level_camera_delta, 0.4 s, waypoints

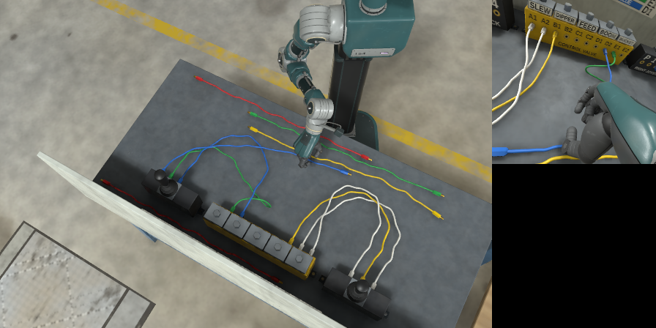R 100 1670 689, 22 97 -14, -73 7 -68, 13, tips 17 27 106, 17 67 108, 6 43 74, -10 41 66, -21 39 59. Base. Camera 1760, -8 92 38, 100 9 0

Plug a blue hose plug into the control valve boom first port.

R582531496495474504501t500499500i500500500m500500500r500500500l501500499 B500500500
